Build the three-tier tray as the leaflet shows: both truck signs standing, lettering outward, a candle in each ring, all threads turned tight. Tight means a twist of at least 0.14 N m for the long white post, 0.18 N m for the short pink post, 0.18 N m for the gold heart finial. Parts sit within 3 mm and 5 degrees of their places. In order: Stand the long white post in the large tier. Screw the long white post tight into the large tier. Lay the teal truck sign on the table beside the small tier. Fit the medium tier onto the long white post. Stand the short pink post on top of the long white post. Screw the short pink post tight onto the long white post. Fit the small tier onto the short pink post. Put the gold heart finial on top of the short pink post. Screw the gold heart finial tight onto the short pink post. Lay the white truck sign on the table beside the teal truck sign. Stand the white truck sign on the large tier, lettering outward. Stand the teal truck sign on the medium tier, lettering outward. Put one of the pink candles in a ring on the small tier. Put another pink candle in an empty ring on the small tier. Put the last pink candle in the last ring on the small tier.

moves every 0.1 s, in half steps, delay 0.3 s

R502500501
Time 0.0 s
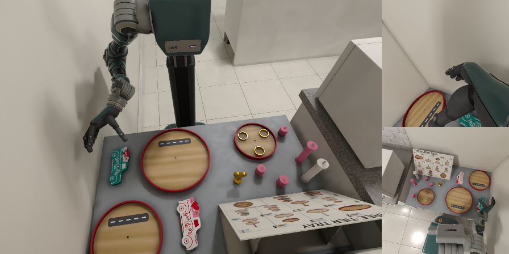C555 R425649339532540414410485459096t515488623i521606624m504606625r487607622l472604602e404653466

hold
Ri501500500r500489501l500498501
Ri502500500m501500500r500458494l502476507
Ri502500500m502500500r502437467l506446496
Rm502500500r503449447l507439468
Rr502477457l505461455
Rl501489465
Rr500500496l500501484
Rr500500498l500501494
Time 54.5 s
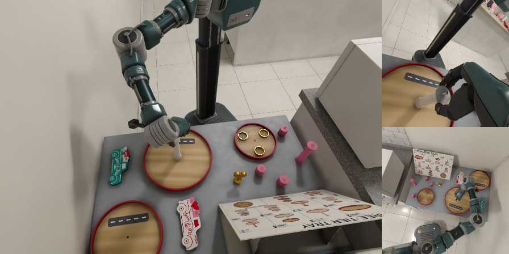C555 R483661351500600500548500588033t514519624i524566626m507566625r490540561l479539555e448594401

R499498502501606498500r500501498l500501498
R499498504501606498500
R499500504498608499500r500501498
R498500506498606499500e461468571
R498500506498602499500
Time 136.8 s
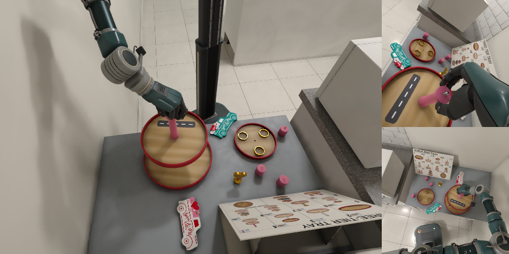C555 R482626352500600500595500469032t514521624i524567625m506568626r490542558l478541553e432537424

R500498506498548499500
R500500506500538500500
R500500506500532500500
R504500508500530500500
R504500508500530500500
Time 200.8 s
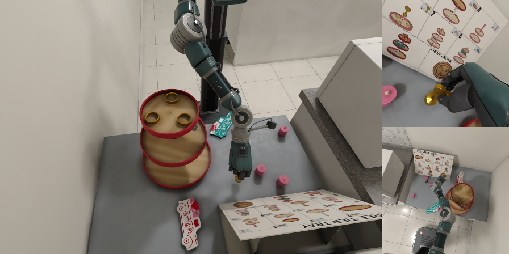C555 R543678324500600493498493400005t515537624i523557625m506556625r490541558l478541553e497590408

R492466504500496500500
R482440502500494500500i499492497r500502499
R476418502500490500500e449442489
R471404505500486500500e439430494
R466396507500482500500e432426500
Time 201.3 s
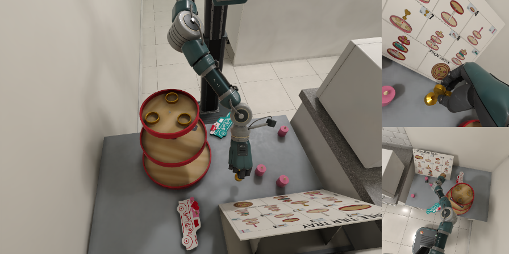C555 R541672324500600493501493400005t515537624i524557625m506556625r490542556l478542551e492585407

R459394507502478501500
R457394508502476501500
R454396510500474500500
R451396513500472500500
R447398513502470501500e435452528
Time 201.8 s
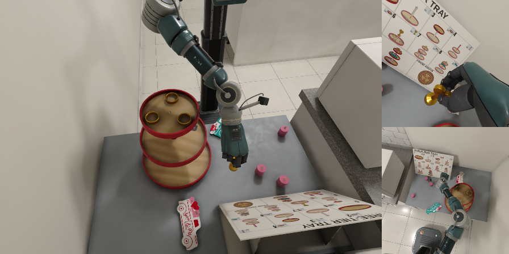C555 R532646324501600493517493402005t515537624i524557625m506556625r490543556l478542551e474567408

R446400515502470501500e438460531
R444404516500468500500e437474535
R438406519500466500500
R433410521499464502500
R431412527499464502500
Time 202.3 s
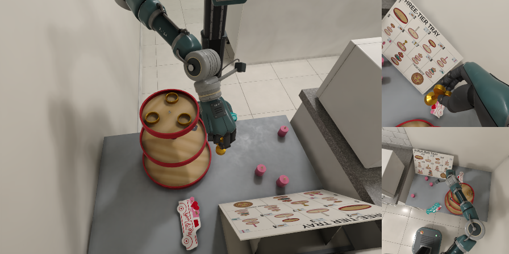C555 R516618328503600494545493411005t515537624i524557625m506556625r490543556l478542551e456555416

R427420532500462500500
R423428539500462500500
R418446548500460500500e455506537
R416468558500460500500e453508543
R423494562500466500500
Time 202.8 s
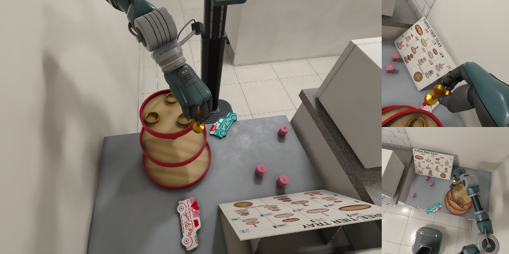C555 R499599334505600495569492428005t515537624i524557625m506556625r490543556l478542551e441555426

R441522560499474502500
R463538553499482502500
R480538540500488500500
R489528526502494501500
R497516514
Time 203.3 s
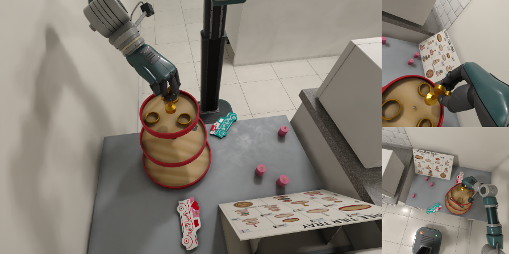C555 R481599348507600495586492449005t515537624i524557625m506556625r490543556l478542551e429559437

R499508508500498500500
R499506508500498500500
R499504508
hold
hold
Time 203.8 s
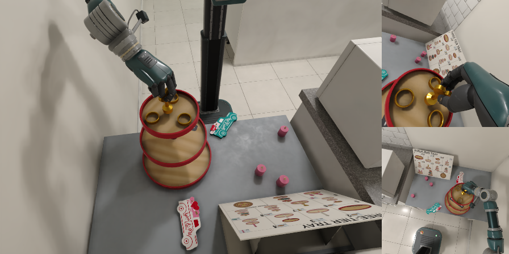C555 R479604352507600496588492452005t515537624i524557625m506556625r490543556l478542551e427561440

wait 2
R507498505
R511500506
hold
R505500504
hold
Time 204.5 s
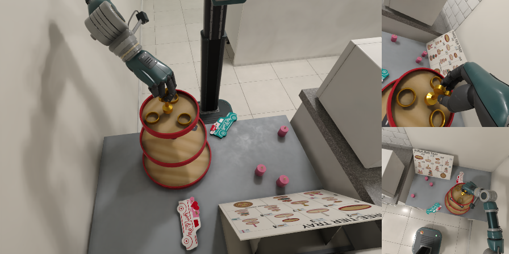C555 R480604353507600496588492452005t515537624i524557625m506556625r490543556l478542551e427561440

R503498503
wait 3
R503496503
hold
R503498503
Ri498491497m500492497
hold
R503500503
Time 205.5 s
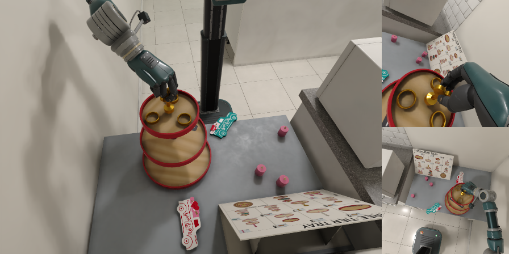C555 R481604353507600496588492452005t515537624i524557625m506556625r490543556l478542551e427561440

R503504503
R503506503
R501508503
hold
hold
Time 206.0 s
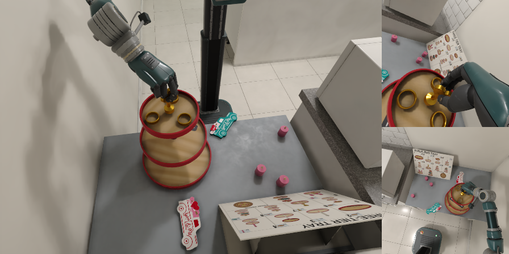C555 R481605353507600496588492452005t515537624i524557625m507556626r490543556l478542551e427562440

hold
R503496503
R503492503
R503492503
hold
hold
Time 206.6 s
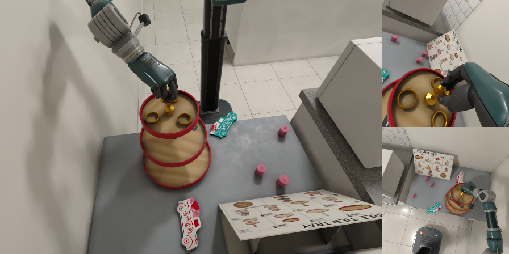C555 R481606353507600496588492452005t515537624i524557625m507556626r490543556l478542551e427562440

R501496503
hold
R501494503
R501494503
R502494501
hold
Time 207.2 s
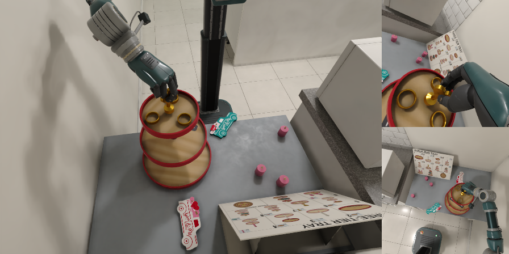C555 R481605353507600496588492452005t515537624i524557625m507556626r490543556l478542551e427562440

hold
hold
R502502505
R502506505
R501508503
R501508503
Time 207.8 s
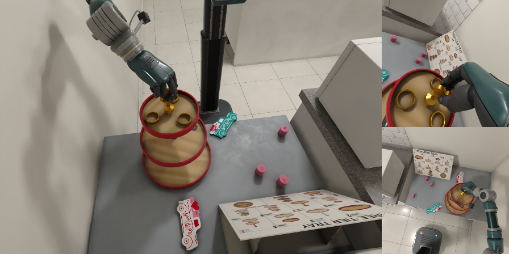C555 R481604352507600496588492452005t515537624i524557625m507556626r490543556l478542551e427561440

R503504503
hold
hold
hold
R503500503t502514495i498493497m499493497
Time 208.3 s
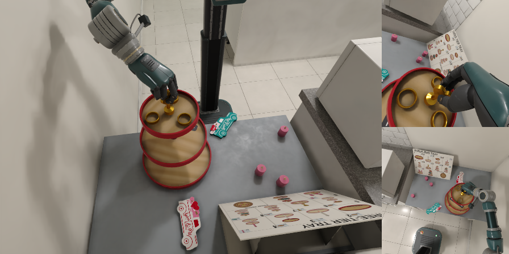C555 R481606352507600496588492452005t515537624i524557625m507556626r490543556l478542551e427562440

R503500503500504500500t501512496i499494498m499494497
R503500503500526500500t501511497i499495498m499495498
R502498505500550500500t501510497m500495498e481486529
R502498507498566499500t502509497i499496498
R502498505498572499500i499497499m500495498
R502498505500574500500t502508498
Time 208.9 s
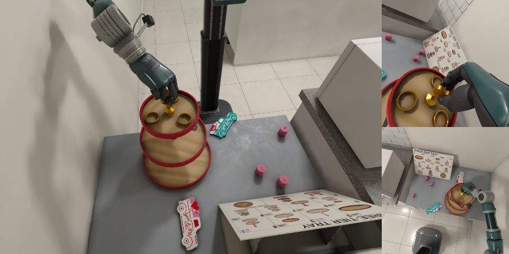C555 R481607352506600495578492438006t515536625i523556625m506557626r490543556l478542551e425561443

R504498506502576501500
R504498506500578500500
R505498504499586502500t502507498r500500501e516508474
R507498505499596502500
R508498503500604500500
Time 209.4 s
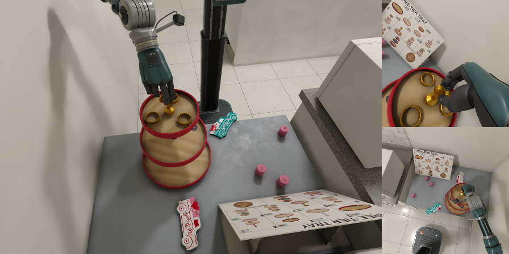C555 R481607353502600492523492403006t515536625i523557625m507557626r490543556l478542551e423558446

R508498503500608500500
R505498504499586502500
R505498504499544502500
hold
R502498505502502501500
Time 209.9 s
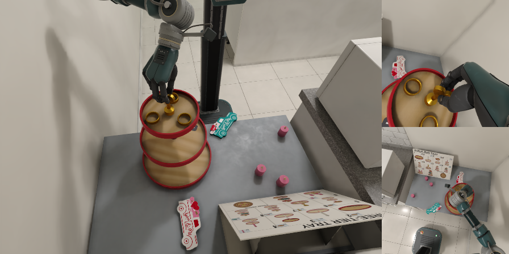C555 R481607353495600493442492419006t515536625i523557625m507557626r490543557l478542551e435557431

hold
hold
Rt501504499i500498500m500497499
Rt501500500i500500501m500499500
Rt500499500i500501500m500501500
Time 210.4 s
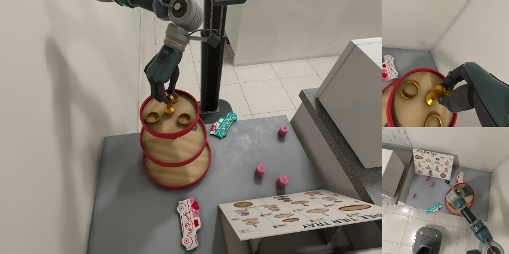C555 R481607353494600494438492422007t515536625i523558626m507558626r490543557l478542551e436557430

Rt500498500i500501499m500502499
Rt500497500i500502499m500502499
Rt500497500i500503500m500502500
Rt500492500i500509500m500508500r500499502l501498502
Rt500488500i500513500m500512500r500498506l500499503
Rt500484500i500517500m500516499r500499504l500498505
Rt500483499i500517500m500516499l500499503
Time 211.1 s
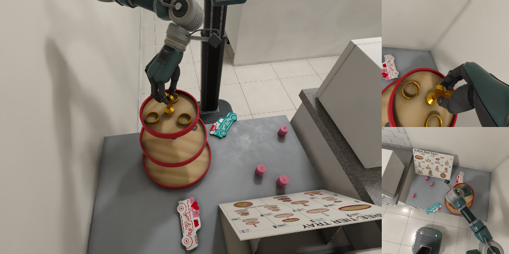C555 R481607353494600494438492422017t515531625i523563625m507563626r490543557l478541552e436557430

Ri500510500r500500502l500500502
Rt500493500l501500502
hold
Rr500500502
Rl500500502
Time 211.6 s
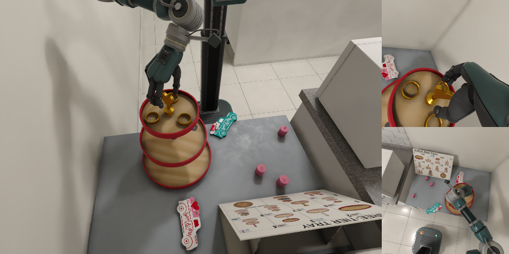C555 R481607353494600494438492422058t515510624i523583625m507583625r490541563l478540557e436557430

hold
R503496499503496497500r500499501
R501494492510488491500l500499501
R502494482515482486500r500499501
R505496472517480487500
R511500463517480489500
R509504461518480489500
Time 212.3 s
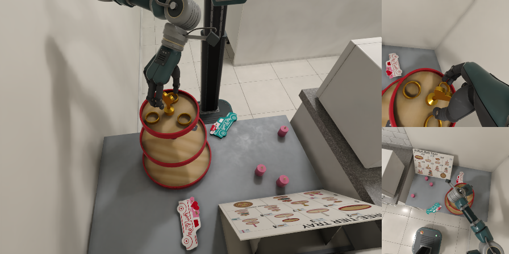C555 R481606351500600500443500418058t515510625i523583625m507583625r490540565l478539560e436557430

R503504461515480493500
R490500461508480496500e515500488
R476498471500480500500e503498497
R465498484497480501500t500503500
R463498502497480501500
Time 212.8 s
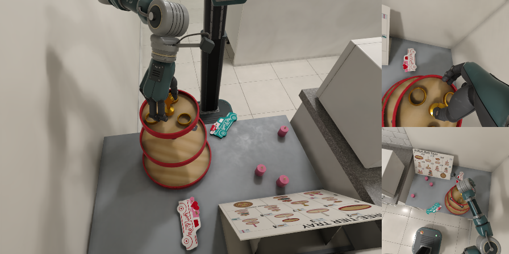C555 R482607341507599515460517410060t515508625i523583625m507583625r490540566l478539560e441558425

R467500522500480500500t498504499
R481500538500480500500
R498500548500480500500
R522498546500480500500t497498500
R542498538500480500500t498496500
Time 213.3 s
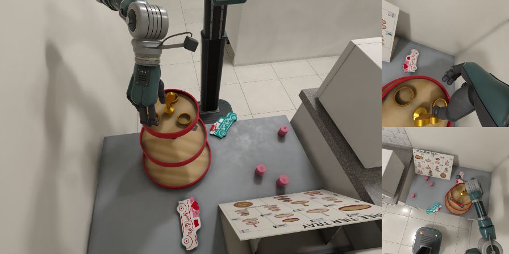C555 R474607342504599515477516404054t517514624i523583625m507583625r490540566l478539560e435559431

R553500518500480500500t499496500
R556500498500480500500t501495500
R550500479500480500500t503496501
R535498466500480500500e532494469
R514498458500480500500t504501501
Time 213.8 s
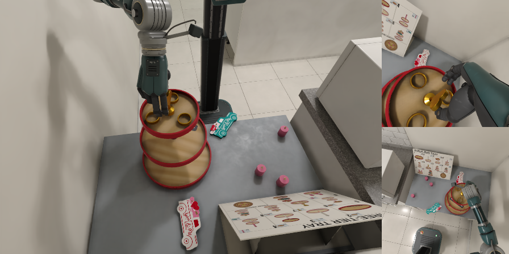C555 R484607348501599516496516401059t511509624i523583625m507583625r490540566l478539560e434559432

R493496459498482499500t503504500
R476498472498482499500t502505500
R463500489500480500500t500506500
R461500510499480502500
R467500529499480502500t497503500
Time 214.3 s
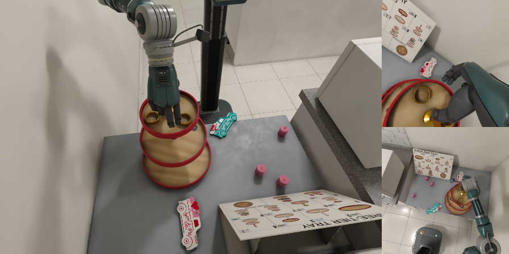C555 R485607339498599516512516402061t517507624i523583625m507583625r490540566l478539560e440559426

R484500545500480500500t496501500
R502500554500480500500t496498500
R525498549500480500500t497496500
R544498537500480500500
R554500516500480500500t500496500
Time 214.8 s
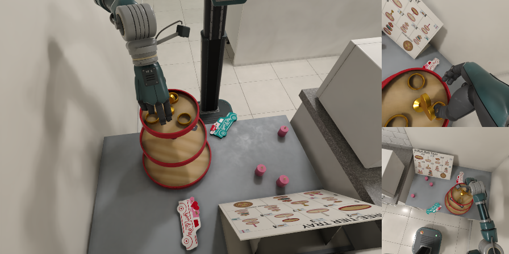C555 R478607345495599515529516406054t514515625i523583625m507583625r490540566l478539560e433561433

R556500496500480500500t502497500e524496474
R545498480500480500500t503498500
R531498466500480500500t504501500
R509498463500480500500t503503500
R489498464500480500500t502504500
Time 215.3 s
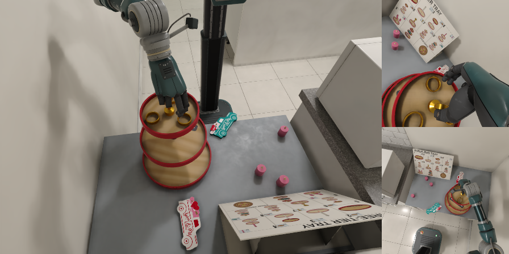C555 R490607347492599514548516414062t514506624i523583625m507583625r490540566l478539560e436561430

R472500478500482500500t500505500
R461500495500482500500
R460498518500480500500t497502499
R468498538500480500500t496500499
R485500550498480499500t496498500
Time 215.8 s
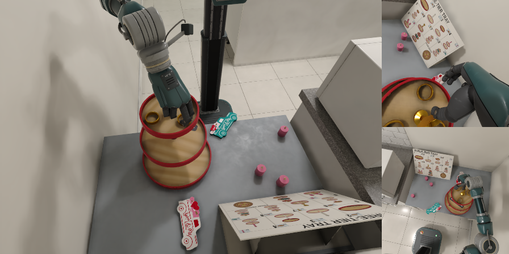C555 R487607340490599513561516422056t519512624i523583625m507583625r490540566l478539560e440562425

R506500555500480500500t497496500
R528500548500480500500t499495501e487498514
R545498535500480500500
R552498516500480500500t503497500
R552498497500480500500t504500500
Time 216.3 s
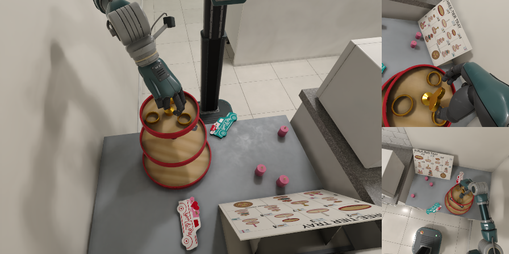C555 R485607351489599510575515435058t511510624i523583625m507583625r490540566l478539560e433563432

R541500480500480500500t504501500
R526500469500480500500t503504500
R504500463500480500500t501505500
R483498469500480500500t499506500
R466498482500480500500
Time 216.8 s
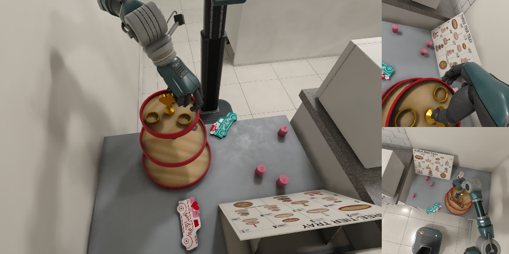C555 R494608348487599508585515449062t517506624i523583625m507583625r490540566l478539560e440564425

R457500502499480502500t497502500
R458498524499480497500t496500500
R467494541496480488500t497498501
R484492552494480481500t498496501
R504492556494480481500e459510539
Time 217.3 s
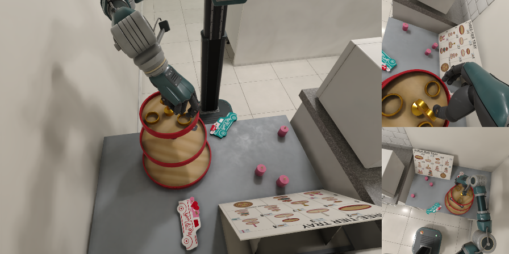C555 R487607345486599505593515465054t515515624i523583625m507583625r490540566l478539560e442565424

R519492549496480482500t502496500
R525492532496480480500
R520494515498486482500t504499500
R510498508499494491500
Rt503503500
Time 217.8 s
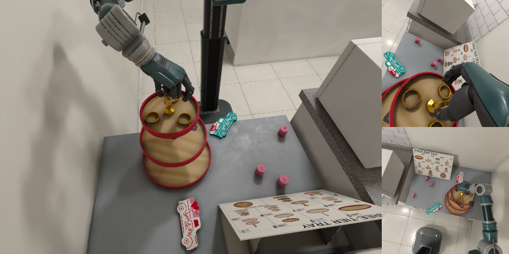C555 R487606356503600499598497482060t512508625i523583625m507583625r490540566l478539560e433568432

hold
Rt502504499
R500500500t501499500i500496500m499496500
R491502495500504500500t500498500i500490500m499490500
R484502492500506500500i500488500m500488500
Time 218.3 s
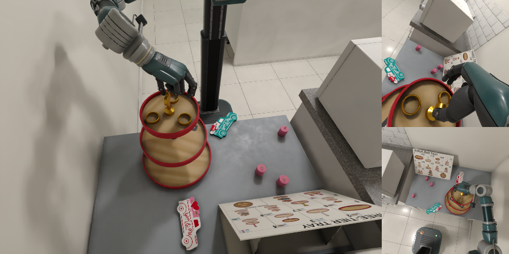C555 R488606356507600499599493485060t515508624i523583625m507583625r490540566l478539560e432569433

R478504490500508500500i500489500m500488500
R478504490500506500500t500511499i500498499m500499499l501500499
R478504490500506500500t500501500i500499500m500499500l501500500
R484502492500506500500t500505500i500498500m500498500
R492502497t500507500
